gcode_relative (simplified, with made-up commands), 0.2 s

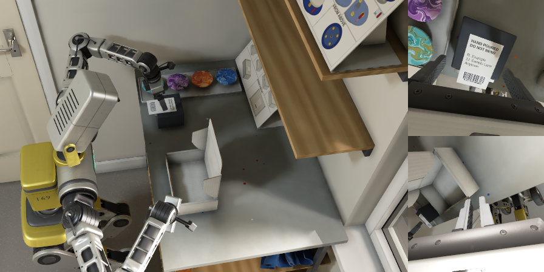R 350 -220 940, 26 42 -87, -41 -77 -49, 14. L 402 333 918, 22 0 -97, 7 -100 1, 110. Base. Camera 197 -1030 2433, 17 59 -79, 97 -23 4

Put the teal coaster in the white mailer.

T2 G91 G1 X-5.5 Y57.0 Z-3.2 A0.0 B1.3 C1.8 S110.0
